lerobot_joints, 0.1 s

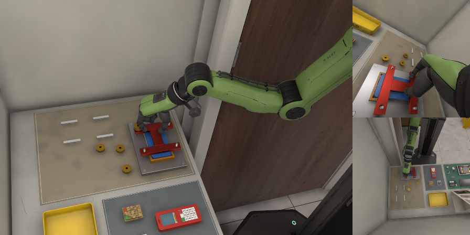R joints 18 5 93 -74 8, 581 -202 882, 0 0 -100, 99 -14 0, 19, tips 15 21 125, 15 66 125, 6 43 74, -10 40 66. Torso joints 773. Base. Camera 670 477 1706, -15 -65 -74, -99 10 11
{"j1.pos": 17.7, "j2.pos": 5.2, "j3.pos": 93.2, "j4.pos": -74.2, "j5.pos": 8.3, "grip.pos": 20, "thumb_x.pos": 14.9, "thumb_y.pos": 20.9, "thumb_z.pos": 124.9, "index_x.pos": 15.3, "index_y.pos": 66.3, "index_z.pos": 124.5, "middle_x.pos": 6.3, "middle_y.pos": 43.2, "middle_z.pos": 73.9, "ring_x.pos": -10.0, "ring_y.pos": 40.0, "ring_z.pos": 65.6, "t1.pos": 773.0, "forward.pos": 0.0, "left.pos": 0.0, "turn_left.pos": 0.0}

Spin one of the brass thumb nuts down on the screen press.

{"j1.pos": 19.3, "j2.pos": 4.4, "j3.pos": 90.7, "j4.pos": -73.2, "j5.pos": 6.7, "grip.pos": 22, "thumb_x.pos": 15.0, "thumb_y.pos": 21.0, "thumb_z.pos": 124.8, "index_x.pos": 15.0, "index_y.pos": 71.6, "index_z.pos": 125.6, "middle_x.pos": 6.3, "middle_y.pos": 43.4, "middle_z.pos": 74.3, "ring_x.pos": -10.0, "ring_y.pos": 40.3, "ring_z.pos": 65.0, "t1.pos": 772.9, "forward.pos": 0.0, "left.pos": 0.0, "turn_left.pos": 0.0}
